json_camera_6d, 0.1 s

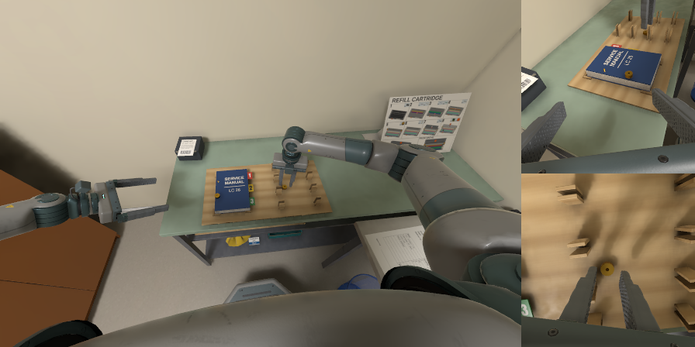R 114 42 819, 0 60 80, 99 13 -10, 34. L -370 74 659, 69 -8 72, 59 65 -49, 128. Base. Head -8 53. Camera 737, 0 -60 -80
{"right": {"position": [0.114, 0.042, 0.819], "rotation": [0.163, -0.788, 0.594, 0.987, 0.129, -0.100], "gripper": 0.034}, "left": {"position": [-0.370, 0.074, 0.659], "rotation": [0.429, -0.758, -0.491, 0.587, 0.647, -0.486], "gripper": 0.128}, "base": [0.000, 0.000, 0.000], "head": [-0.139, 0.923]}

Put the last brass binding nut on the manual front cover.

{"right": {"position": [0.114, 0.049, 0.828], "rotation": [0.165, -0.790, 0.591, 0.986, 0.131, -0.100], "gripper": 0.034}, "left": {"position": [-0.370, 0.074, 0.659], "rotation": [0.430, -0.758, -0.491, 0.587, 0.648, -0.485], "gripper": 0.128}, "base": [0.000, 0.000, 0.000], "head": [-0.139, 0.923]}
